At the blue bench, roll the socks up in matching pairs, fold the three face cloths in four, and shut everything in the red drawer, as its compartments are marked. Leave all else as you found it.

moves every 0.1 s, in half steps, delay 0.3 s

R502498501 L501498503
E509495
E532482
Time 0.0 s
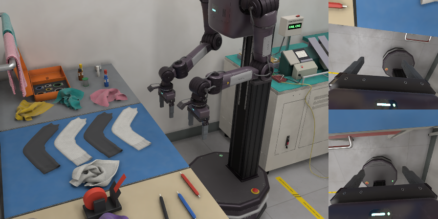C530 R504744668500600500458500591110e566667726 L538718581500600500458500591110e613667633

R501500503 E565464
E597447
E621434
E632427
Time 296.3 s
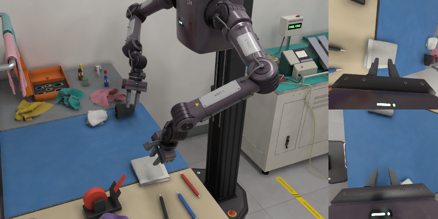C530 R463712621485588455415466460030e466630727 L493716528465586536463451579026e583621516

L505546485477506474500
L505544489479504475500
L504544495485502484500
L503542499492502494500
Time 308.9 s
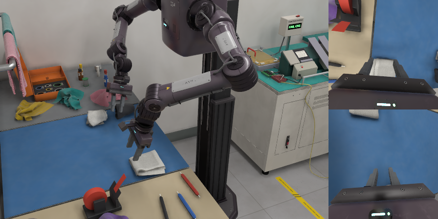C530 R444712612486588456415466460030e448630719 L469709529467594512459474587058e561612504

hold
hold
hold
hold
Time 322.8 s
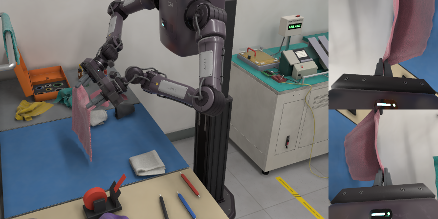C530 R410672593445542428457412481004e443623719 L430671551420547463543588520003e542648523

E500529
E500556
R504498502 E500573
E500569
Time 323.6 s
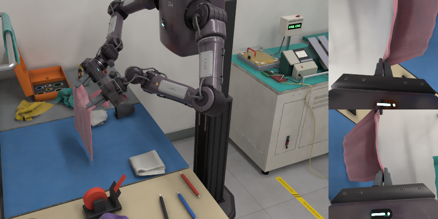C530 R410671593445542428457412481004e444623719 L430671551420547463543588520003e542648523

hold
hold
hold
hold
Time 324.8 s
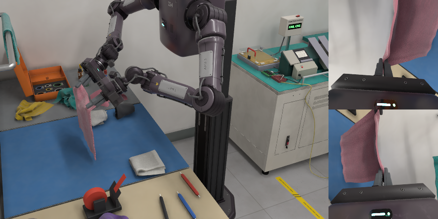C530 R410671593445542428457412481004e444623719 L430671551420547463543588520003e542648523

hold
hold
hold
hold
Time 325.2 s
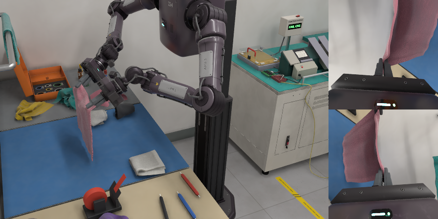C530 R410671593445542428457412481004e444623719 L430671551420547463543588520003e542648523

hold
hold
hold
hold
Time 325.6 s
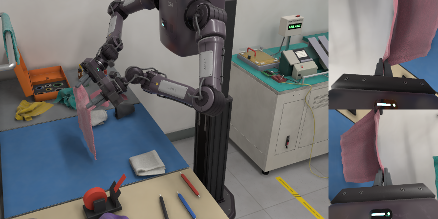C530 R410671593445542428457412481004e444623719 L430671551420547463543588520003e542648523

hold
hold
hold
hold
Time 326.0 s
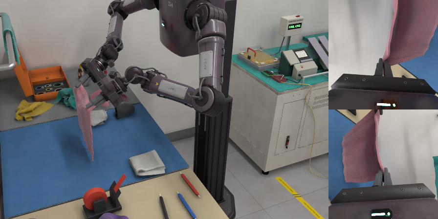C530 R410671593445542428457412481004e444623719 L430671551420547463543588520003e542648523

hold
hold
hold
hold
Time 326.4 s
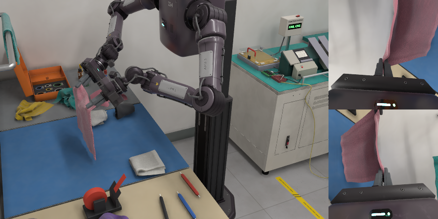C530 R410671593445542428457412481004e444623719 L430671551420547463543588520003e542648523

hold
hold
hold
hold
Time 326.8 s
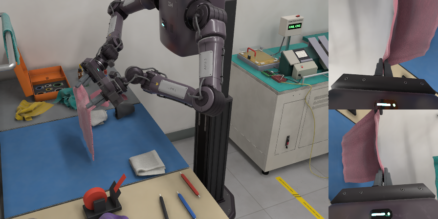C530 R410671593445542428457412481004e444623719 L430671551420547463543588520003e542648523

hold
hold
hold
R511514505503500495500 L511514505503500495500
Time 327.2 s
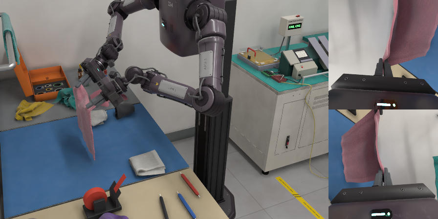C530 R410671593445542428457412481004e444623719 L430671551420547463543588520003e542648523

R521530508506500487500 L521530508506500487500
R526538510507500486500 L529538509507500486500
R532540513508500484500 L532540513507500486500
R539544516509500482500 L539542516509500482500
R545544517509500480500e498498499 L544542519509500480500
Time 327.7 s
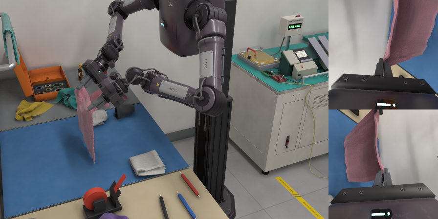C530 R413676594448547429452415478004e444624720 L432676552423552464548585522003e545648523

R552546520510500478500 L552544520510500478500
R556544522510498478500 L556546522510500478500
R558544523509498480500 L557544525509500480500
R558544523510500478500 L559542525509500480500
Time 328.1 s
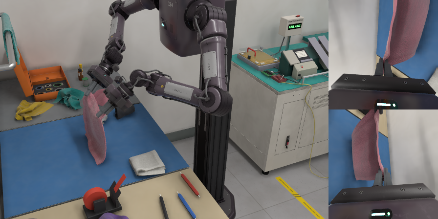C530 R421686598455558433441424473004e445624720 L441686555431565468559576527003e551649524

R559544525513500477500 L560544528511500476500
R562544527514500476500 L562546529512500475500
R562544527512500475500 L562544529512500475500
R561542526512500475500 L560542528512500475500
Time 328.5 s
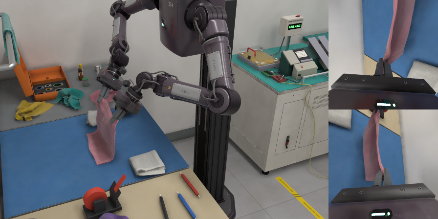C530 R434696603466570437430436468004e446625721 L453696560442577473570564532003e559650527

R550534521512500475500 L548534525512500475500
R535524514511500476500 L536522517511500476500
R518512509507500486500 L521512508507498486500
hold
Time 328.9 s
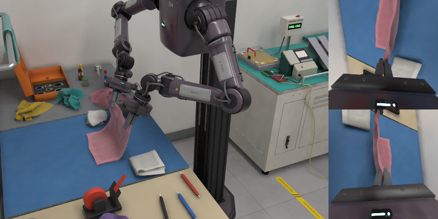C530 R447705609479580444420454463004e447626721 L466706566458589481581546537003e570655540

hold
hold
hold
hold
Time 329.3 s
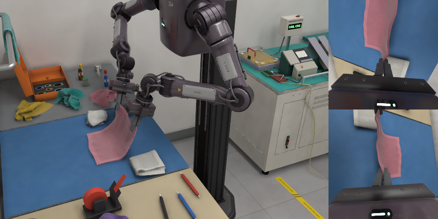C530 R450708610486584447416462461004e447627720 L469708567466593484584537539003e573657546

hold
hold
hold
hold
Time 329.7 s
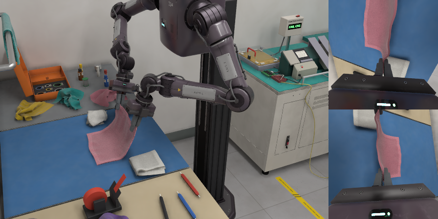C530 R450708610486584447416462461004e447627720 L469708567466593484584538539003e573657546

R517506510e500496504 L524506514
R533514520 L544512528
R534514521 L549512527
R527510517501498498500 L538510522
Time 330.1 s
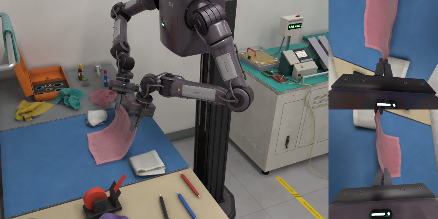C530 R451708611486584447416462461004e447626721 L471709569466593484584538539003e573656544

R504504506503500493500 L506504510503502495500
R480498495505500489500 L475496497505502489500
R461492488506500487500 L454494485507500486500
R451494486507500486500 L442496477507498486500
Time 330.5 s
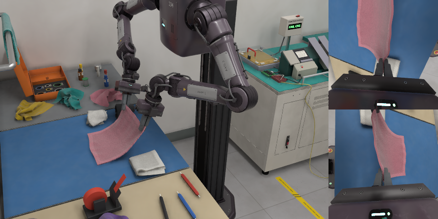C530 R456711614488585448415464461004e448626723 L477710572466593485584537539003e572652536

R450502485508500484500 L442504477505498485500
R451512481509500482500 L444512478506500483500
R452522480509500480500 L448522478509500482500
R454528481509500482500 L450528479510500483500
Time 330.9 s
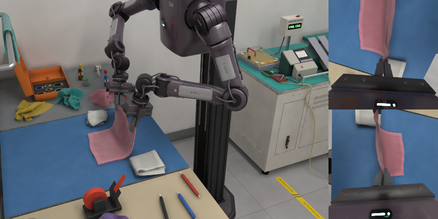C530 R445710611497588452412475459004e443626717 L466710568478597489588525541003e567664560

R456538481509500482500 L451536477509500482500
R457544480509500482500e476512433 L453544478509500482500
R462542482509500482500 L458542480509500482500
R473534487510500483500 L471532486508500484500
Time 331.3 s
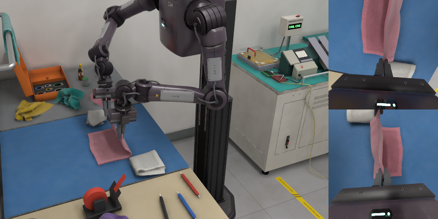C530 R434717607510590458410490458004e438629706 L454717564492600496590509542003e549668571

R489518495 L487516494504500491500
hold
R505498503500500500500
L504498500
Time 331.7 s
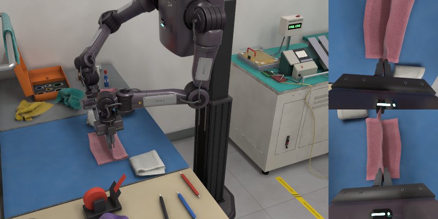C530 R428725604521591463409503458004e435631694 L446725561503600501591496542003e535668573

hold
hold
hold
L503498499
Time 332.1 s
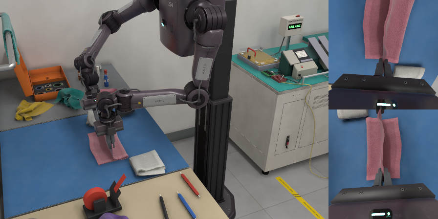C530 R428725604520591463409503458004e435631695 L447724561503600501591497542003e535668573

R503498499 L504498497
hold
hold
hold
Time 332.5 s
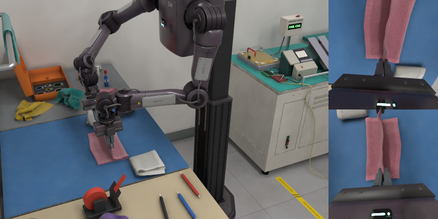C530 R428725604520591463409503458004e435631694 L447724560503600501591497542003e535668573

R502498501
hold
hold
hold
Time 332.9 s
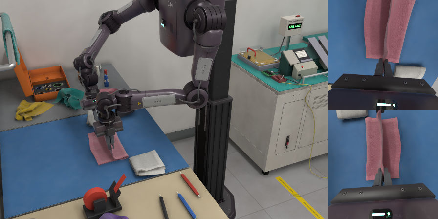C530 R428725604520591463409503458004e435631694 L447725560503600501591497542003e535668573

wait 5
R494508495502500496500 L490508493502500496500
R484518492503500493500 L476520486503500493500
R478524490504500491500 L469526481504500491500
R478526490504500491500 L469526481504500491500
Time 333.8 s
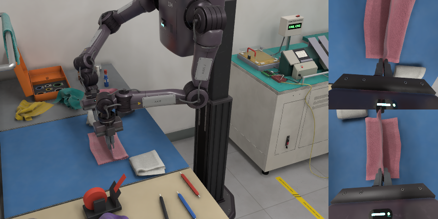C530 R427725604521590463409504458004e435631693 L446725560504600501591496542003e533668573

R480526491503500493500 L474526485503500493500
R483522490502500496500 L480524491502500496500
R488518492504500497500 L486520491501500498500
R491514496504500497500 L490514493502500496500
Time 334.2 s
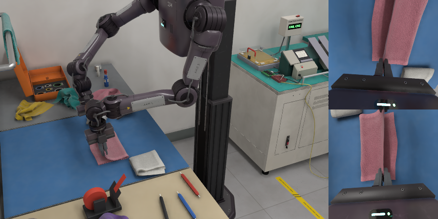C530 R422732601527590465410511458004e434633683 L438732556511599504590488542003e521665571

hold
R500500500501500498500 L500502500
hold
hold
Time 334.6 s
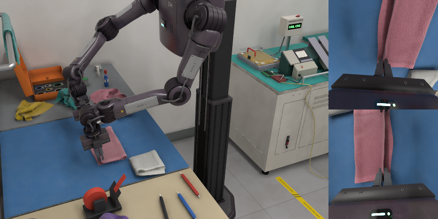C530 R419735600529590467410513458004e434634677 L435735554513599505590486542003e516663570

L503498499
hold
R504498502 L503498499
L504498500
hold
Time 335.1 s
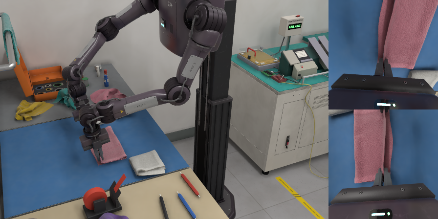C530 R419735600529590467410514458004e434634677 L435735555512599505590487542003e516663570

hold
hold
R496496498500500500540 L495494496500500500540
R491492496500500500540 L490490493500500500540
R493492497500500500540 L493492497500500500540
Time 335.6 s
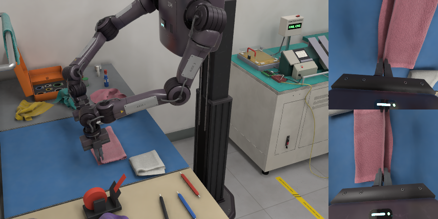C530 R419735600529590467410514458004e434634677 L436735555512599505590486542003e516663570

R498496499500500500540 L498498499500500500540
R502496501500502500540 L502498501500500500539
R504494502500500500535 L503494499
R503478504498500504500 L503476499498500504500
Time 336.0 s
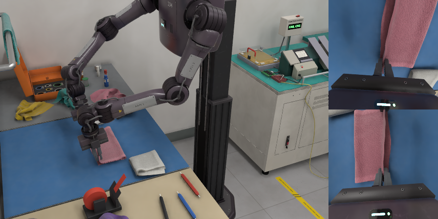C530 R417734599529590467410513458010e434633676 L434734554512599505590486542020e515662570

R499456506497500507500 L503456499497500507500
R497442512497500507500 L504442502497500507500
R497438516497500507500 L503440504498498508500
R494446517496500509500 L505452504503486504500
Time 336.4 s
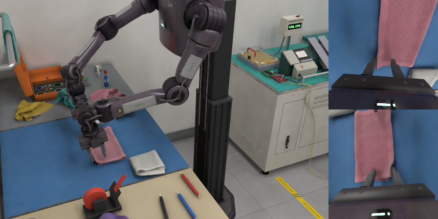C530 R417731600527590466410511458044e433632681 L434731553511599504590489542052e517663570

R495460515494500513500 L507468508507474499500
R495468515494500513500 L507476512510470498500
R497470521494500513500 L508478515512470499497
R497470521494500513500 L511478519512470499500
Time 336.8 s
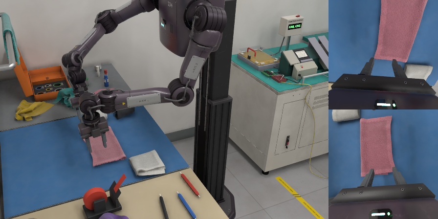C530 R416719603521591463409504458052e432627692 L434720554506600505587492549052e520664572

R497474521494500513500 L510480520510472498500
R498484510 L507488512505482498500
R501494503 Le493498492
hold
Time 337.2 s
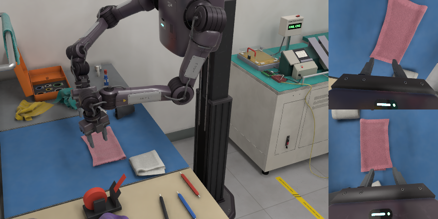C530 R414712608512590459409493458052e434625702 L436715558505599515574486566049e520664576

R500492504498500504500 L505496504502492501500
R499484513496500509500 L508488515507478499500
R500484513496500509500 L508488515507480499500e495498502
R501492507 L506494507e491496491
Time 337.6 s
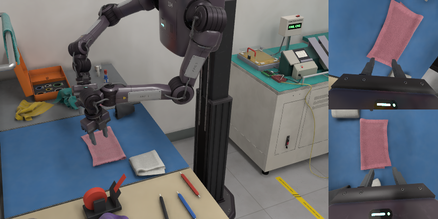C530 R414711609510590458410490458052e435624704 L436714559505598517569484571049e520664576

Le489496490
R500496500498500504500 L502498501503492499497
R498488508496500509500 L506492510507480499500
R500486513496500509500 L508490515507480499500
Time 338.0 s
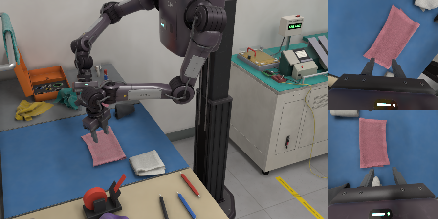C530 R413709611505589456410485459052e436623707 L437712562503598521561482577049e520664575

L506494510503490499500e491496496
R502496501 Le486496487
R499496497499500502500 L501498498502494501500
R497492501497500507500 L503494504506482501500
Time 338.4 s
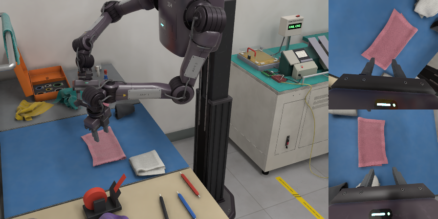C530 R413707613501589454411480459052e437622712 L438711564501597525552478583046e520664576

R499490506496500509500 L506492507507478499500
R503492508 L506494507504488500500
R503496504501500503500
hold
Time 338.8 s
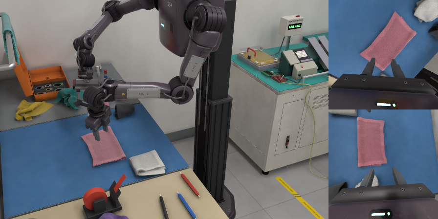C530 R412706613498588452412476459052e438621714 L438711564499596528544476586046e520664577

hold
hold
hold
L504498500
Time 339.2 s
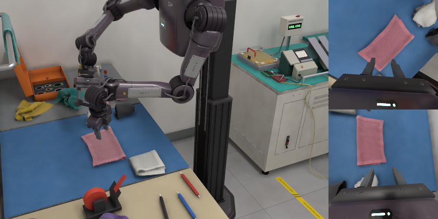C530 R412705614497588452412474459052e439621714 L438710565498596529541475587046e520664577

R504498497
R504498497
hold
hold
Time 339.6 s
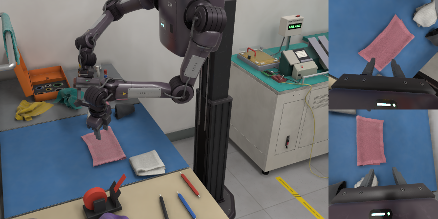C530 R412705614497588452412475459052e439621714 L438710565498596529541475587046e520664577

hold
Le486494487
hold
Le483494481
Le479492475
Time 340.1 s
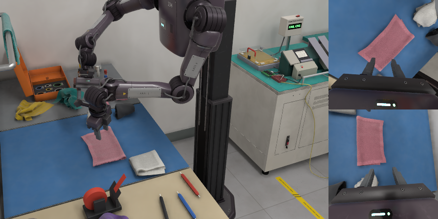C530 R412705614497588452412475459052e439621714 L438710565498596529541474587046e520664576

hold
Le486494487
hold
hold
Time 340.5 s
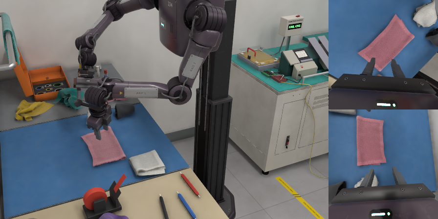C530 R412705614497588452412475459052e439621714 L438710565498596529541475587046e517663572

hold
B499498500
B497488500
B494475500
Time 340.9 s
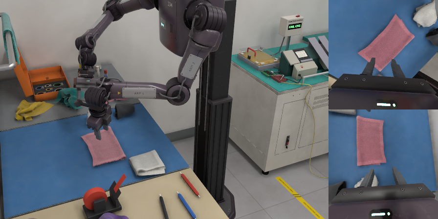C530 R412705614497588452412475459052e439621714 L438710565498596529541475587046e517663571

R501498507497500501500 B491467500
B491469500
B495480500
hold
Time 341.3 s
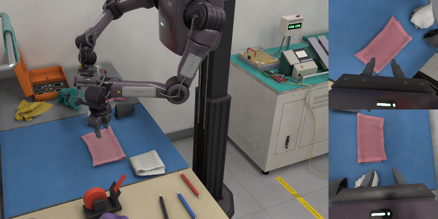C530 R410705622496588452412474459052e437621724 L437711573498596529541474587046e515663580

hold
hold
hold
hold
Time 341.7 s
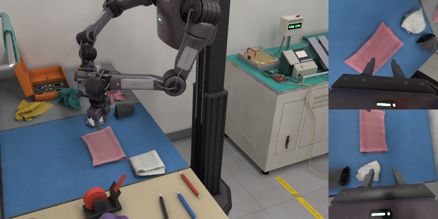C530 R409705628497587451412474459052e436621728 L435710580498596529541475587046e514663585

hold
hold
hold
hold
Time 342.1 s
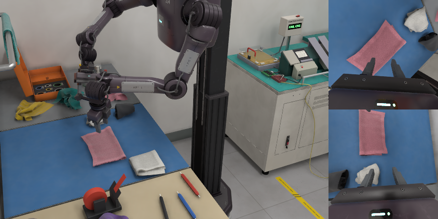C530 R410705627496587452412474459052e436621728 L436710579498596529541474587046e514663584

hold
L503504504496486498508
R503498504 L503510508491474496516e504502515
L503512508489470495500e506504520
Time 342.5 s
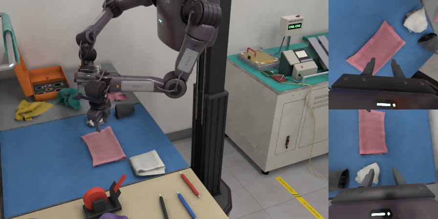C530 R409705627497587452412474459052e436621728 L435710579498596529541474587046e514663585

L503514508491468496525e504502520
L503518508491468496500e502500519
L503518508492470494500e502500519
L502510505495482497500e505502513
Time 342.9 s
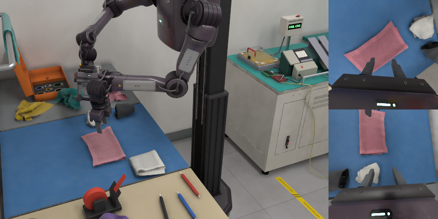C530 R409705628496587451412474459052e436621729 L435713581496598521520480596063e516664588

Le508502511
L503498499500500500500e509502509
L504498500500500500508e509502509
L504504502498492499500e507502508
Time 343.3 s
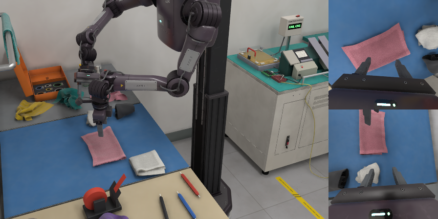C530 R409705628497587451412474459052e436621729 L435716582495599516506484599071e518665591

L504514506493478497500e504500506
L504514506493480497500e502500505
L504506502498490499500e505502504
hold
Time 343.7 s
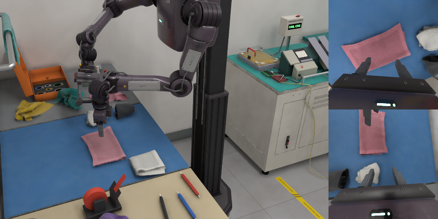C530 R409705628496587451412474459052e436621729 L435717583496599515501485599071e520665592

L503498499e507502503
L502502501498496499508e510502502
L505512504495484497500e504500500
L503520508491474496509e496498498
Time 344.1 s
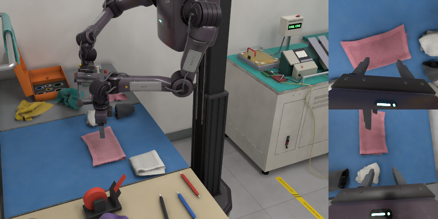C530 R409705628497587451412474459052e436621729 L435718583496599513493487599079e522666593

L503526508491470496500e492498498
L504522506493472497500
L503512504495484497500
Le504500495
